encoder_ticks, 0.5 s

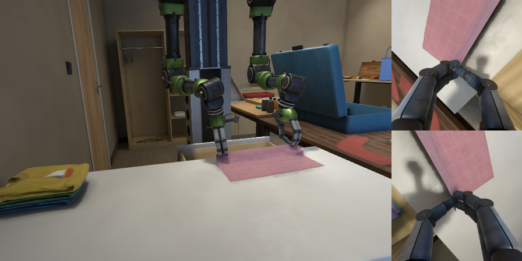R joints -9 -13 103 15 -96 32, 419 -153 847, 46 -4 -89, 80 -41 44, 0, tips 0 -6 145, 12 2 146, -12 4 146. L joints -9 -9 99 15 -99 24, 442 141 848, 47 -4 -88, -85 -31 -43, 0, tips 0 6 145, 12 -3 146, -12 -2 145. Torso joints 748. Base. Camera 1226 -517 1149, -92 30 -24, 32 95 -4
1943,1900,3215,2220,952,2410,0,0,-6,145,12,2,146,-12,4,146,1945,1946,3174,2215,926,2320,0,0,6,145,12,-3,146,-12,-2,145,748,0,0,2048

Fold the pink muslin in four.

1938,1885,3206,2227,959,2413,0,0,16,131,12,-16,136,-12,-14,137,1943,1930,3167,2215,931,2321,0,0,-17,131,12,16,136,-12,14,137,748,0,0,2048
